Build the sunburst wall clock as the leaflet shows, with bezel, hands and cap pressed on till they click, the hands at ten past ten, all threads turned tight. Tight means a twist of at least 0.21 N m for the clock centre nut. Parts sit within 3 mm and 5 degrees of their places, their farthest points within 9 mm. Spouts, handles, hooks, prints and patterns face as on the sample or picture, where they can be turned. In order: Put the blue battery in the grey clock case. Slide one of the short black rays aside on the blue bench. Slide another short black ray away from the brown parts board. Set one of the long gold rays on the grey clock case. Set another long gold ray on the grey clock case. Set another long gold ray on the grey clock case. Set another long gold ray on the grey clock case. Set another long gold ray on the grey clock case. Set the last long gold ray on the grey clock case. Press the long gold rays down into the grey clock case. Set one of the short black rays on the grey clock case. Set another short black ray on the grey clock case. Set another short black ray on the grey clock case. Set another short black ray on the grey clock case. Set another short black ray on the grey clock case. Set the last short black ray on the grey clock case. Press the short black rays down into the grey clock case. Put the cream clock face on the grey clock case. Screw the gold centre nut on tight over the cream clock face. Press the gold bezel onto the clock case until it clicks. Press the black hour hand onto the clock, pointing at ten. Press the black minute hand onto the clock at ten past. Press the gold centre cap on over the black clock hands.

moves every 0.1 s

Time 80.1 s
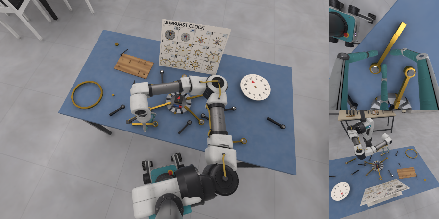C569 R471729317500600500499500600038t500475699i522513700m478513699e557658339

R499514499
R499508499
hold
hold
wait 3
Rt500507500i494496500m506497500
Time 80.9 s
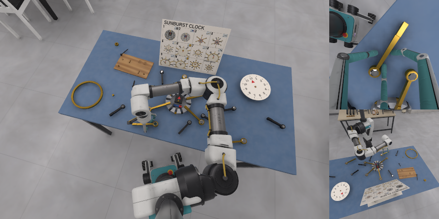C569 R471732317500600500499500600038t500475699i522513700m478513699e557660339

Rt500511497
Rt500511497i494497500m506497500
Rt500510497
Rt500508499
Rt500507499
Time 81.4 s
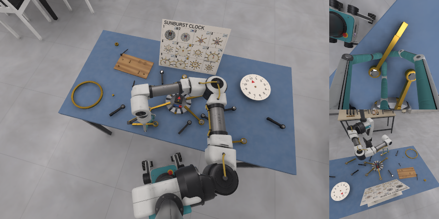C569 R471732317500600500499500600019t500489697i516510700m484510699e557660339

Rt500508498i499498499m500498500
Rt500508498i499496499m501496500
Ri499494499m501494500
Ri499492499m501493499
Ri499491498m501491498
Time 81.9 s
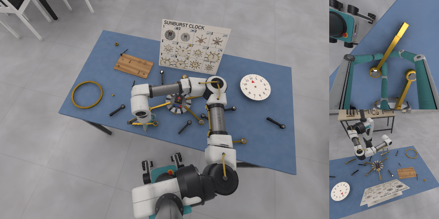C569 R471732317500600500499500600018t500491697i516510700m484510700e557660339

Ri498490498m501491497
hold
hold
hold
R500494498
R500487498
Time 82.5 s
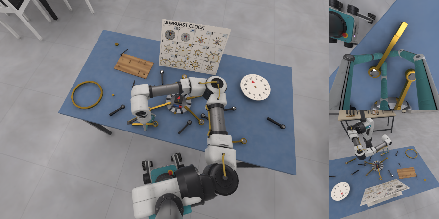C569 R471732317500600500499500600018t500490698i516508699m484508699e557660339

R502479499500504500500
R506476500500509500500
R514480500500519501500e520488498
R523487500501529502500
R531494499501540502500
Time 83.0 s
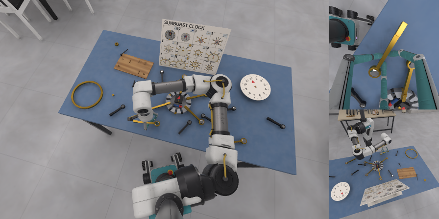C569 R475725317499600500516500599018t500490698i516508699m484508699e562656339

R537498500501547502500
R540499500501552502500
R542499500501554502500
R542499500502555501500
R541499500502555501500
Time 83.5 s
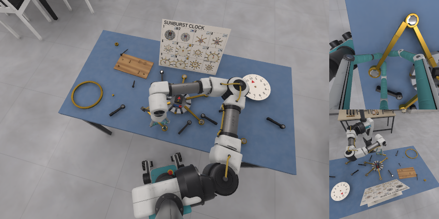C569 R492724318497600504578500563018t500490698i516508699m484508699e580656334

R540499500503554500500e541496484
R540499499503553500500e539496483
R537500499503549500500e534496483
R532502499502543500500
R523506500502533499500
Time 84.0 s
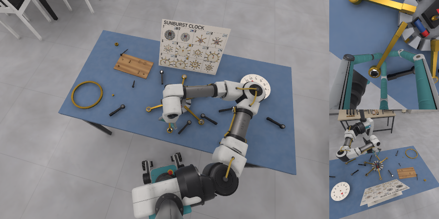C569 R506724319500600508600500501018t500490698i516508699m484508699e594655328

R515508499501522499500
R507507499501512499500
hold
hold
hold
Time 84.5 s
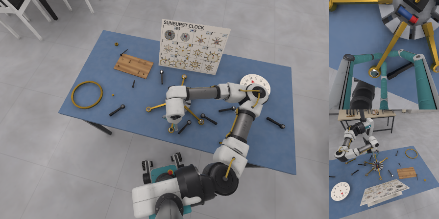C569 R512727319503600509597500475018t500490698i516508699m484508699e597656326

R499501500500501501500
R500504500500502502500
R500506500
R500507499500501502500
R499505499
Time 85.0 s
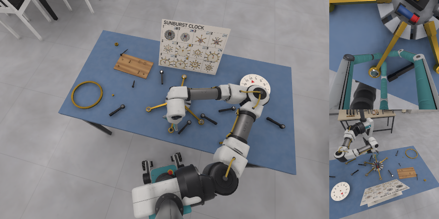C569 R512730319501600509596502473018t500490698i516508699m484508699e599657325

R499504499
hold
hold
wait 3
Rt500507498i500501500m500500501
R499500499t500502499i500501500m500500501
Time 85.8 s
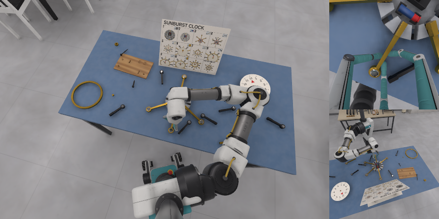C569 R512730320500600509596502473018t500490698i516509699m484509699e599658325

Rt500499500m499500500
R499499499t500498500i501499500
Rt500497500i502499500m498499499
R499496499t500497500i503500500m497500500
R499492499t500492501i506502500m494503500
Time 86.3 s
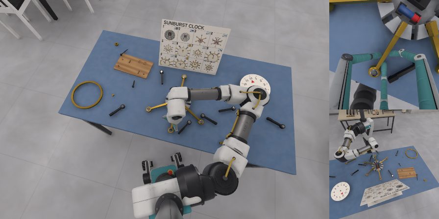C569 R512730319500600509596502473023t500486698i517510700m483510699e599658325

R500486499t500490501i506503500m494504500
R505480499500501500500t500491501i503502500m497502500
R512478500500504500500t500495501i501501500
R526483500500509500500
R541490500499514500500
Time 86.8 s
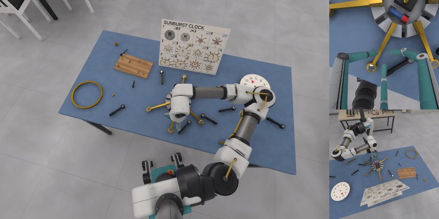C569 R516724320500600509595503470038t500475699i522512700m478512699e603655323

R557496499499519500500
R569498497498523500500e567498435
R574499493498525500500
R576499489498526500500
R575499485498527500500
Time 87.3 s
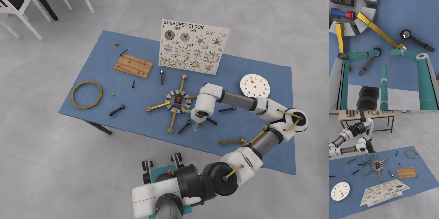C569 R546723318502600506579502438038t500475699i522512700m478512699e628655297

R574499483498527500500
R573498479498527500500
R572498475498526500500
R571498471498527501500e518499394
R569499467498527501500e509499393
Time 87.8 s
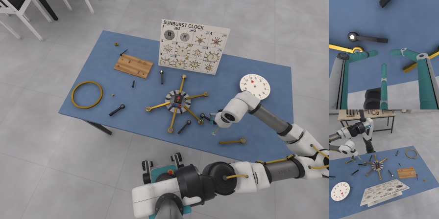C569 R576723309502600502549501413038t500475699i522512700m478512699e643654257

R568499464499527501500e499502393
R566499461499526501500e490501396
R560499461499524501500e484501405
R552499463499521501500e480501422
R538499471499516500500
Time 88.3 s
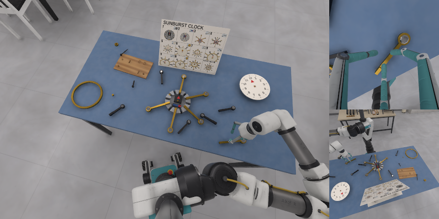C569 R601723295500600501517501401038t500475699i522512700m478512699e640654216

R526499480499511500500
R513499488
hold
hold
hold
hold
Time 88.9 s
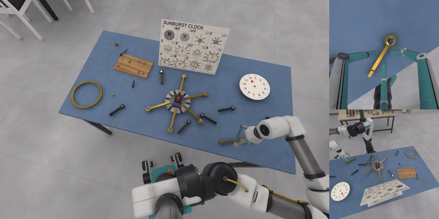C569 R607723290500600500510500400038t500475699i522512700m478512699e636654207

R500505501
R500512501
R500519501
R500521500e500504499
R499518500
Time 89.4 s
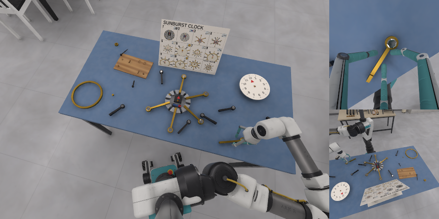C569 R607729291500600500510500400038t500475699i522512700m478512699e637654207

R499513500
R499507500
R499503499
hold
hold
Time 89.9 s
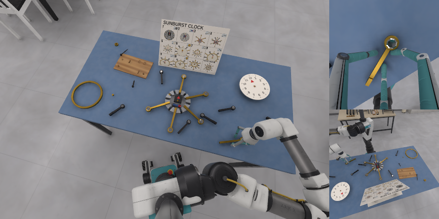C569 R607733291500600500510500400037t500475699i522512700m478512699e637655207

hold
Rt500504501i494497500m506497500
Rt500511497
Rt500511497i494497500m506497500
Rt500511497
Rt500508499
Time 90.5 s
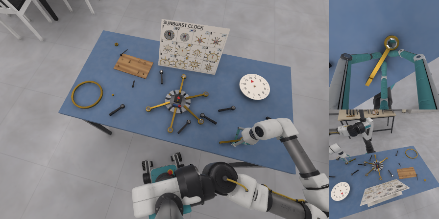C569 R607733291500600500510500400020t500487697i516509700m485509699e636655207

Rt500508499
Rt500509498
Ri500498499m500497500
Ri500496499m500494500
Ri499493499m501492500
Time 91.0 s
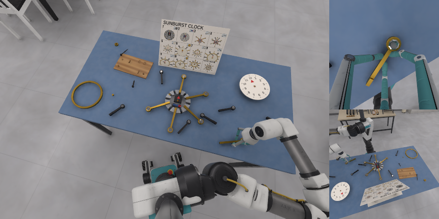C569 R607733291500600500510500400018t500492697i516511699m484511700e636655207

Ri499492499m501490499
Ri499490499m502490499
hold
hold
R499493500
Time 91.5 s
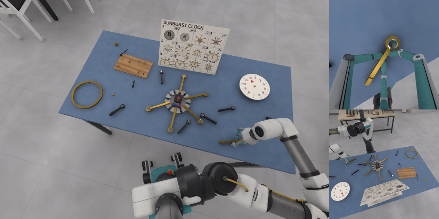C569 R607733291500600500510500400017t500490698i516508700m485508700e637655207

R498485500
R494472504500498500500e503500504
R487462509500494500500e507500515
R475456519500487500500e513499536
R464457529500479500500e517498559
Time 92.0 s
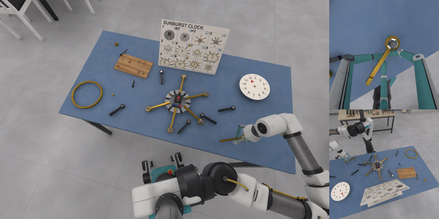C569 R604722294500600500515500401017t500490698i516508700m485508701e638655212

R451466539500472501500e518497580
R443478546499468501500e516499595
R438489550499466502500
R436495551499465501500
R435498551499464501500
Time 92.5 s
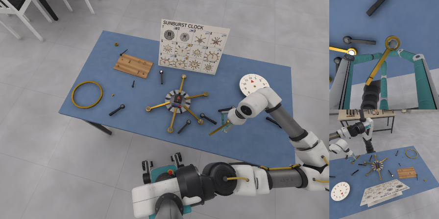C569 R584713310499600499552500415017t500489698i516508700m485508701e644654251

R435499551499464501500
R435499551499464502500
R435499551499464502500
R435499550499464502500
R434499550500464501500e452501577
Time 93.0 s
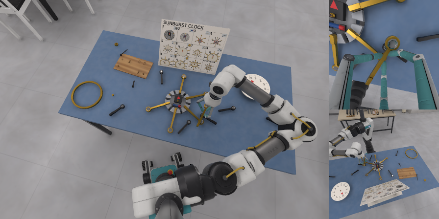C569 R555713333499600495590499456017t500489698i516508700m485508701e631655292

R435499550500464501500
R435498550500464501500
R436498550499464500500
R435498550499464500500
R435499550499464500500
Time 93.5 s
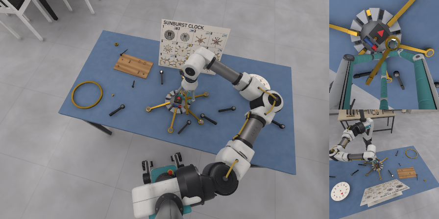C569 R529713354501600492600499507017t500489698i516508700m485508701e606655320

R435501550500465500500
R436509550500465500500e428498536
R437518550500465500500
R441529546500467500500
R449535540500471500500
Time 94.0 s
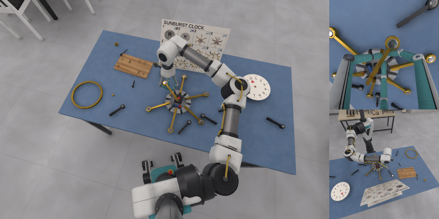C569 R503718375506599492584500555017t500489698i516508700m485508701e575655336

R462533529501478500500
R474524520501485500500
R487513510
hold
R499501500501499500500
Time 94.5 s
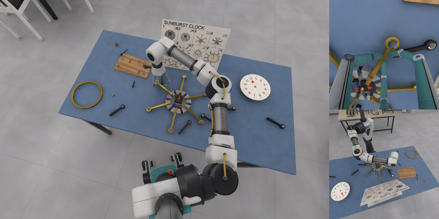C569 R493728384508599493570500571017t500489698i516508700m485508701e561658338

hold
hold
R499498499
R499499498501500500500
R499501497502500498500
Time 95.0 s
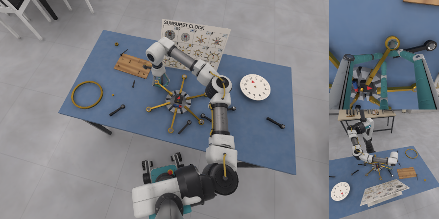C569 R493728384508599494570499572017t500489698i516508700m485508701e561658338

R500504497503500498500
R500506498
R500506499501500499500
R499505499
hold
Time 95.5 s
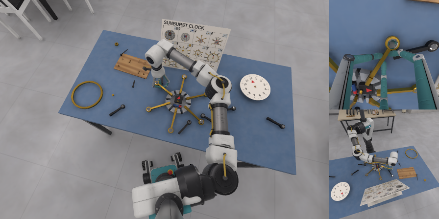C569 R493730384510599496570496572017t500489698i516508700m485508701e561659338

R499500498
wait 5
R500499498
hold
hold
R500500498t500506498i499501500m500501499
Rt500502499i500501500
Rt500499500m499500500
R500499499t500498501i501499500m498499501
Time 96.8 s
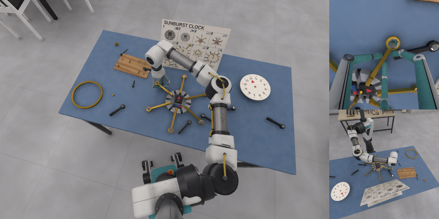C569 R493731383510599496570496572020t500488698i516509700m484510700e561659338

R500498499t500497501i502499500
R499496499t500497500i503500500m497500500
R499492499t500494500i505502500m495502500
R500486498t500490500i506504499m494504499
R502476496501498501500t500491501i503503499m496503499
R507470491501496502500t500494501
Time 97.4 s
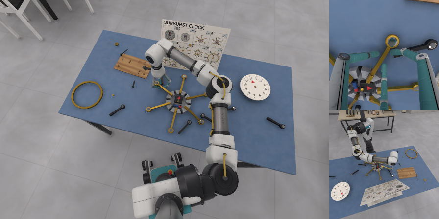C569 R493727383510599496569496572036t500477698i523512700m478513700e562657338

R515472483502492505500
R522480476502489507500
R523489476502489508500
R519494481502491506500
R510497488501495504500
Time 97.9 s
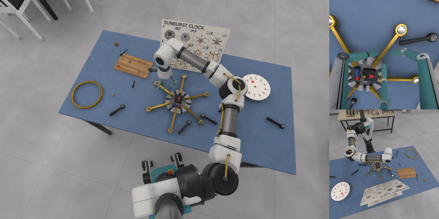C569 R500720376501600500560499580038t500475699i522513699m478513700e578656335

hold
hold
R499499499t500499500
hold
hold
R504499494500497500500t500494500i505503500m495503500
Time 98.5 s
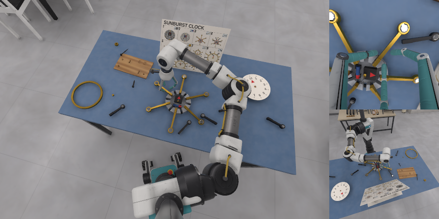C569 R501720375500600500558500581039t500474699i522513699m477513700e580656334

R510499488500494500500t500488500i510506500m490506500
R523499476500488500500t500484500i514508500m486508500
R533499466500483500500t500483500i515509500m485509500
R541500458500478500500t500483500i515509500m485509500
R542501457500477499500t500483500i515509500m485509500
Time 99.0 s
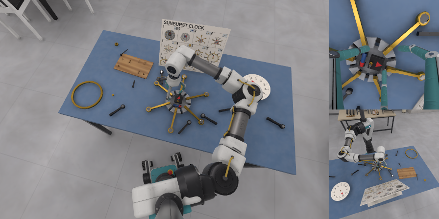C569 R513720364499600501540500592088t500449699i544525700m456525700e592657329

R534504464500481499500t500483500i515509500m485509500
R523507474499487499500t500484500i515509500m485509500
R512507485499493500500t500484500i515509500m485509500
Rt500483500i515509500m485508500
Rt500483500i515509499m485508499
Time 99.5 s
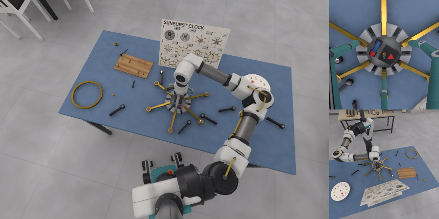C569 R521722355500600500525500597145t500421699i568539700m432539700e603658322

Rt500483500i515509499m485508499
Rt500486500i513507500m487508500
Rm492505500
hold
R499500499
R499503499
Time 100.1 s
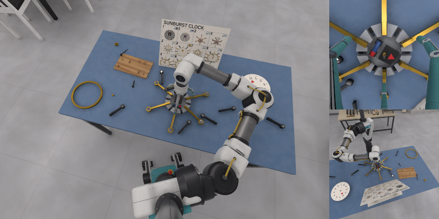C569 R521722355500600500525500597175t500404699i583548700m417548700e603658323

R499506499
R499508499
R499509499
R499511499
R500512499
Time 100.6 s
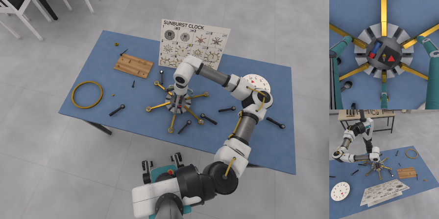C569 R520726356500600500525500597175t500404699i583548700m417548700e603660323

R500513499
R500516499
R500520499
R500524499
R501526499499500499500m504498502e501508499
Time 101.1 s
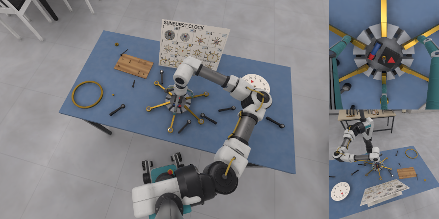C569 R520728357500600501525499597175t500402699i585549699m414550698e603661324

R501525499t500502501e502506499
Rt500503502i496497502m506496503
Rt500504502m507496503
Ri495496503m508496504
Rt500505502i494496503m508495504
Rm509495504
R501520499t500506502i493495503m510494504
R501522499m511494505
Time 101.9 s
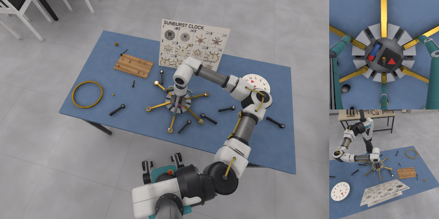C569 R520729357500600500525500597175t500401699i586550698m413550698e603660325

R501524499i492494504
R501525499t500507503i491494504m512493505
Ri491493504m513493505
Rt500508503m514493505
Rt500509503i490493505m515493506
Ri490492505m516492506
Rt500509503i489492505
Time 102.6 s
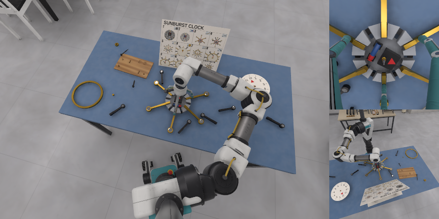C569 R520729358500600500525500597175t500401699i586550698m413550698e602660325

Rt500510504i488491505m517491507
Rm518491507
R501523499t500510502i490493503m513493504
R501517499t500513501i488492502m514492502
R501513499t500506502i493495503m509495503
R501511499t500521506i474484508m527484508
Rt500538508i452472509m548472509
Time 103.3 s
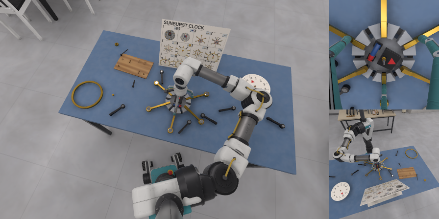C569 R520729357500600500525500597175t500405699i584549698m415549698e603660324

R501513498t500554506i433461505m567461505
R501517498t500547504i437464503m564464504
R501519499m561465502
R501520500
hold
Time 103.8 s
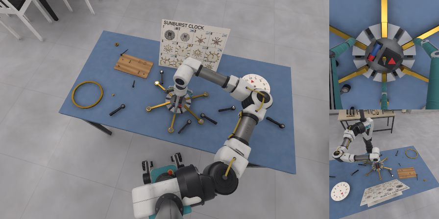C569 R520729357500600501525499597164t500413700i575545700m422546699e603660324

hold
R499501501500500500500
hold
R499501501
Rt500535504i454473502m551472503
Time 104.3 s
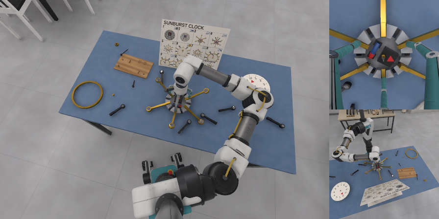C569 R520724358499600503525498597128t500429703i557534704m437536702e603659325

Rt500530500i461477497m544476499
Rt500520500i474484499m532482500
Rt500513500i483489499m523488500
R501524499t500507501i489493500m518491501
R502532498498500499500t500496501i501500501m505498502
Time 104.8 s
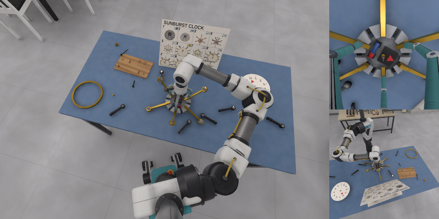C569 R520724358499600502525498597125t500429701i556532702m438535701e603658325

R503538498497500499500t500482500i519511500m488508501
R502536498t500481499i524514498m481512499
R502525498t500483498i519510498m487508499
Rt500483497i521512496m486509498
Rt500481495i523513494m484509496
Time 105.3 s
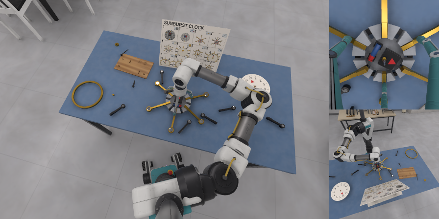C569 R521729358501600502525497597175t500403699i584549700m418548700e603660325

Rt500496499i506503498m493503498
R502519498
R502521498t500500499i497499501m502499501
R502522498t500501500i496498501m504498501
R502523498i495497502m507497502
